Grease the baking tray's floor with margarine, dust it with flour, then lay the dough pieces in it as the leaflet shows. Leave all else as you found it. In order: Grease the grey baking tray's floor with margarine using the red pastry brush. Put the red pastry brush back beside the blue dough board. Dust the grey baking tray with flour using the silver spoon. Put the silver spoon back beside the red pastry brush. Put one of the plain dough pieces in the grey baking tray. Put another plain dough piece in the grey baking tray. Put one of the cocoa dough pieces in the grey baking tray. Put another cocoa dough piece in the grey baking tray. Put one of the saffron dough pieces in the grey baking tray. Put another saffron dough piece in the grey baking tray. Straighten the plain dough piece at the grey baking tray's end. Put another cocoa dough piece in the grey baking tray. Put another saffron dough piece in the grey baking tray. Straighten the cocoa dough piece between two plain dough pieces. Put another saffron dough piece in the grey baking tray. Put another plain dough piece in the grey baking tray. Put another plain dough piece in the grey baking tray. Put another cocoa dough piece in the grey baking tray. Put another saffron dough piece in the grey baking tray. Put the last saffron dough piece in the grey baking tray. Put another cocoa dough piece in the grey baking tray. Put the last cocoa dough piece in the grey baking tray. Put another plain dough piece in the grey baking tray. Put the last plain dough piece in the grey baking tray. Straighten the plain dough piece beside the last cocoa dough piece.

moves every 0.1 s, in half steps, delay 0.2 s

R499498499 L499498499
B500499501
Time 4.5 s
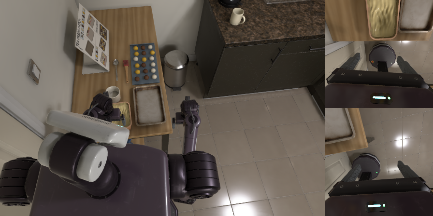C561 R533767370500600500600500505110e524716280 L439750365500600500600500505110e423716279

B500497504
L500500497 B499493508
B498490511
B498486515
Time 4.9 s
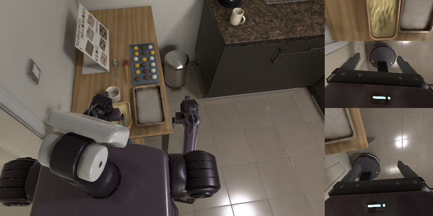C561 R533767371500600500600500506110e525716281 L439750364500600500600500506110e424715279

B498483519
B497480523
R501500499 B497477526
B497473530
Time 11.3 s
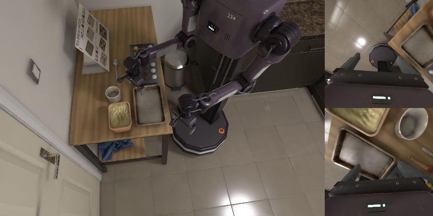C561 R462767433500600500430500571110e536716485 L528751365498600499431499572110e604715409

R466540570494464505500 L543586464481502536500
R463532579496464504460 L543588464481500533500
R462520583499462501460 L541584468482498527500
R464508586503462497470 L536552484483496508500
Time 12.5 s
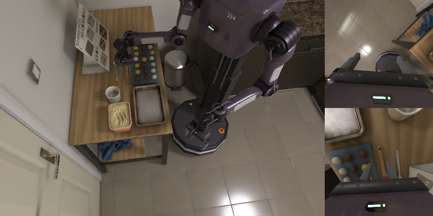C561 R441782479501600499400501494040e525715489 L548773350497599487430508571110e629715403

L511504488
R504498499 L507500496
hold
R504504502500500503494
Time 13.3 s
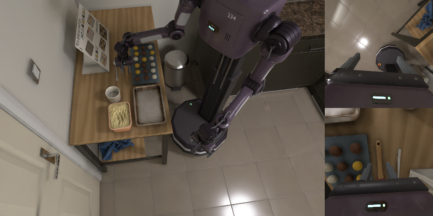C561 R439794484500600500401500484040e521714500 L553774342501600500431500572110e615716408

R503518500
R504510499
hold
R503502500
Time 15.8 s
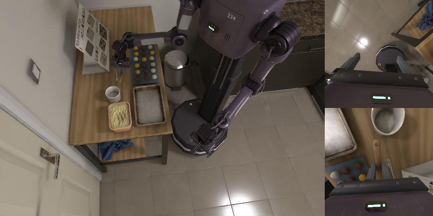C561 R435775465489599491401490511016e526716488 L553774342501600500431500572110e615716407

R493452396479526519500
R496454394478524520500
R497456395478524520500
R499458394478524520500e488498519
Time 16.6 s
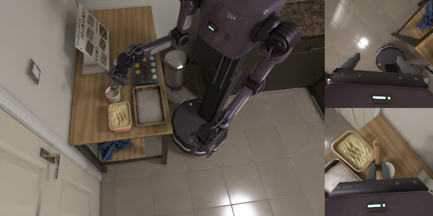C561 R431755418455585472420475554016e526716490 L553774342501600500431500572110e615716407

R500468416469514517500
R498472426467510514500
R496478439465506512500
R493486453461502511500
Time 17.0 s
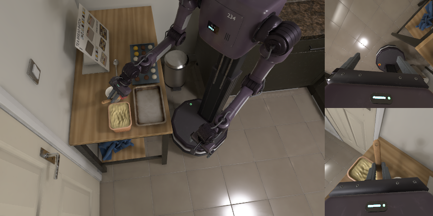C561 R431748398440571463432479570016e522715488 L553774342501600500431500572110e615716407

R489502464461498508500
R490514474466496507500
R494512487479496503500
hold
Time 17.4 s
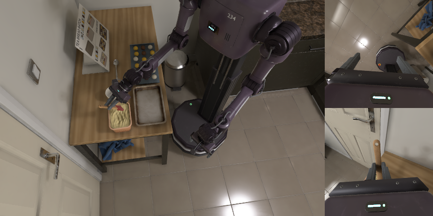C561 R429745386434553447435494575016e525715483 L553774342501600500431500572110e615716408

hold
hold
hold
hold
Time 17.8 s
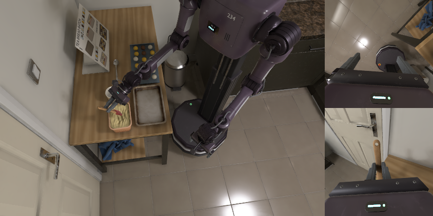C561 R428747384434547441433500575016e526715483 L553774342501600500431500572110e615716408

R501498504
hold
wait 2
R501524501
R500548500
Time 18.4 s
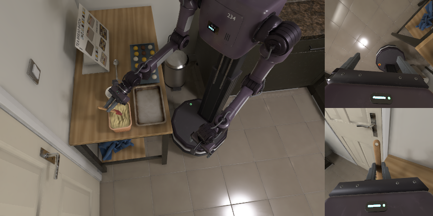C561 R428747384434547441433500575016e526715483 L553774342501600500431500572110e615716408

R501544499
R501526501
R503510503
hold
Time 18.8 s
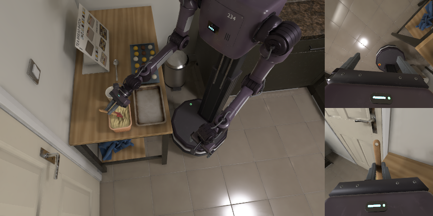C561 R428755384434547441433500575016e526715482 L553774342501600500431500572110e615716408

hold
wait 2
R501496501
R501480501
R504462504501498501500
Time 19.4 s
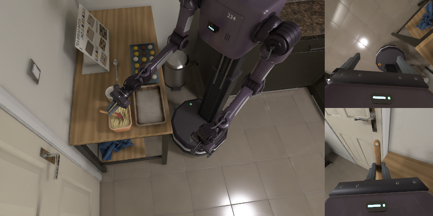C561 R428756384434547441433500575016e526715482 L553774342501600500431500572110e615716408

R519444518500492506500
R539438535500484508500
R555460553499474511500
R563488564498468513500
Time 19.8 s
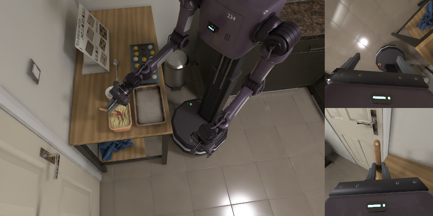C561 R430749385435546439431499573016e527716485 L553774342501600500431500572110e615716408

R568506570498466510500
R570514572501464504500
R565522573503464500500
R564524571503464497500
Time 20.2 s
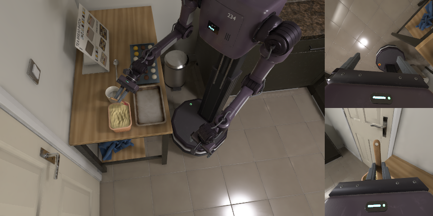C561 R443744399446541426418493556016e533714506 L553774342501600500431500572110e615716408

R560526567506464495500
R555526561506464495500
R549526555507464493500
R544526549507464493500
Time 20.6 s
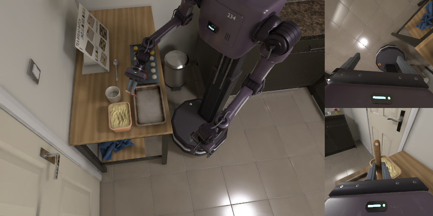C561 R457749414468544416406493532016e532706525 L553774342501600500431500572110e615716407

R537526542509466495500
R532528536509466495500
R531536531509466495500
R527544527509472495500
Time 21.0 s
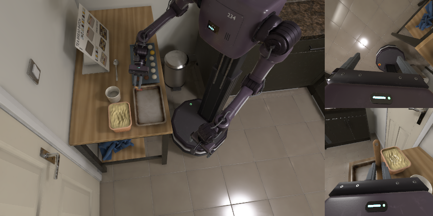C561 R466755425493550414400496506016e524699534 L553774342501600500431500572110e615716407

R516530518504484496500
R507508507501494499500
hold
hold
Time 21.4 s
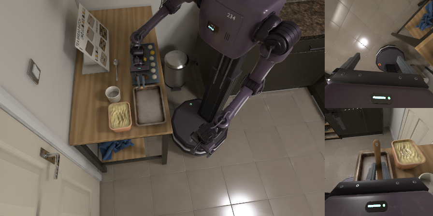C561 R471763430512554417401500486016e515696534 L552774342501600500431500572110e615716407

hold
hold
R501498499
R503498497
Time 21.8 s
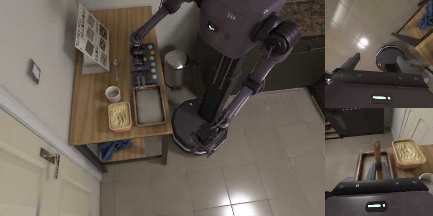C561 R471763430513554417401500485016e514696534 L553774342501600500431500572110e615716407

hold
hold
hold
R490468480503506500500
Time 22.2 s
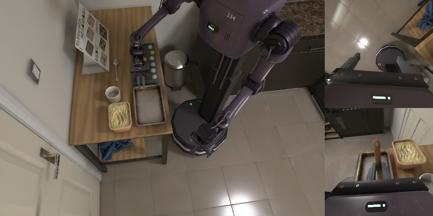C561 R471763430513554417401500485016e514696534 L553774342501600500431500572110e615716407

R471444456504512502500
R460456437508516503500
R449478425508520503500
R445486421508524503500
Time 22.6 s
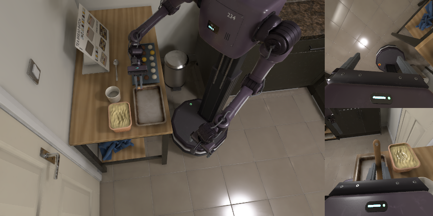C561 R467756424507557418400499491016e514697532 L553774343501600500431500572110e615716407

R445488421510526502500
R448486423510526502500
R446484425510526502500
R446484425510528499500
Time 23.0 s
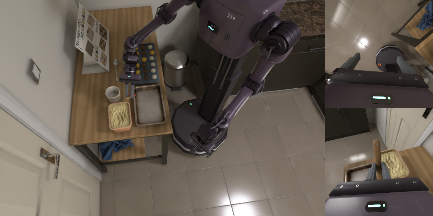C561 R454754406492562422400498509016e508703520 L553774342501600500431500572110e615716407

R446484425507528499500
R445486423504526499500
R445492426503524497500
R447504429503522497500
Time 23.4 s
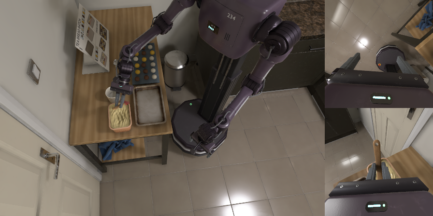C561 R441751389477567429404498529016e503706503 L553774342501600500431500572110e615716407

R454520437500518497500
R474538465499510499500
R493548493
R503542506
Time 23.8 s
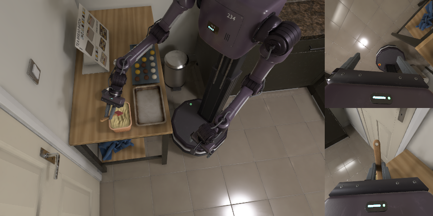C561 R430754373469569434410500543016e498705484 L553774342501600500431500572110e615716408

R503528506
R503514503
hold
hold
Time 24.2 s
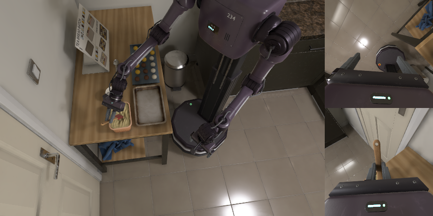C561 R429762374468568434410500543016e498705481 L553774342501600500431500572110e615716408

hold
R504482504
R507460507501500501500
R516438521500496506500
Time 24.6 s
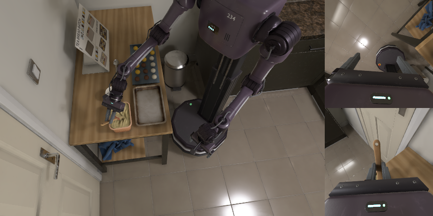C561 R430762373469568434410500543016e498705481 L553774342501600500431500572110e615716408

R533438543500492508500
R548458562498488513500
R557484572499486514500
R561500577497482511500
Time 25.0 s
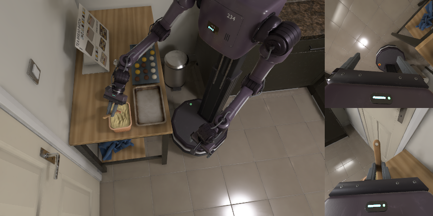C561 R434750380468567433408495540016e499707489 L553774342501600500431500572110e615716408

R561504577494480508500
R561510577491478502500
R562514578492474497500
R561518580490470492500
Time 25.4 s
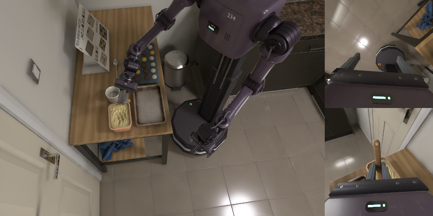C561 R448750397472562427404489527016e506706511 L553774342501600500431500572110e615716408

R559520578489470491500e514470560
R559522578492470491500e510470553
R558526580493468493500e500466545
R554536575495470494500
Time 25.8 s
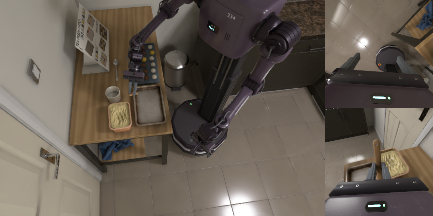C561 R461755414492558419400496506016e511699528 L553774342501600500431500572110e615716407

R545544565496474496500
R526530535497484497500
R509510510
R503500500
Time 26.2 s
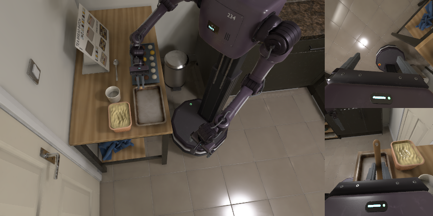C561 R471763430512555417401500486016e511693536 L553774343501600500431500572110e615716407

hold
hold
hold
R501524504
R495550507
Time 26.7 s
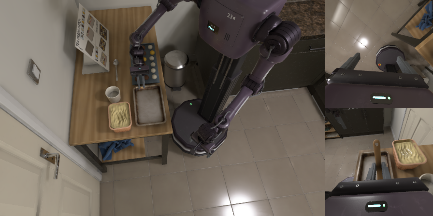C561 R471763430513555417401500485016e510692536 L553774342501600500431500572110e615716407

R476542500497500500500
R465522497496500498500
R510510502497500500500
R567502509
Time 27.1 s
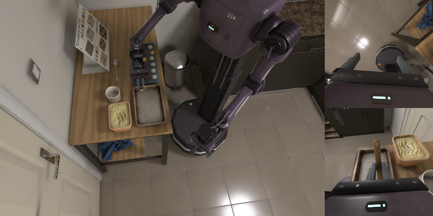C561 R469771430513554417401500485016e509695532 L553774342501600500431500572110e615716407

R596498514
R600496513
R596496511499500499500
R579498507
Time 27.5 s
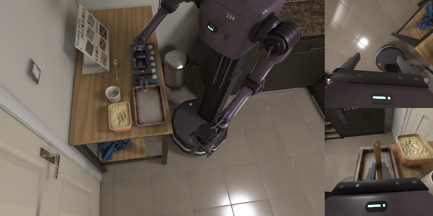C561 R478772432513553416401500484016e514695535 L553774342501600500431500572110e615716408

R511500498
R444500488
R413498484497498500500
R409498482
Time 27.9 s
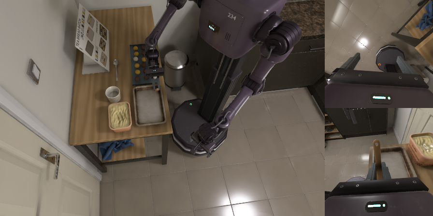C561 R492772433513552416401500485016e522693540 L553774342500600500431500572110e614716407

R410498484
R426498486
R492498497
R560498508
